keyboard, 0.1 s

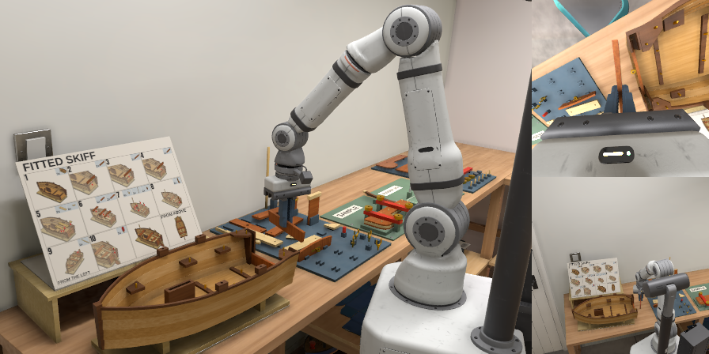R 69 511 1233, 0 100 0, -86 0 -51, 6. Camera 698, 1 30 95, 100 -4 0

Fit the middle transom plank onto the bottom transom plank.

> a11 r1 s8 q4 x6
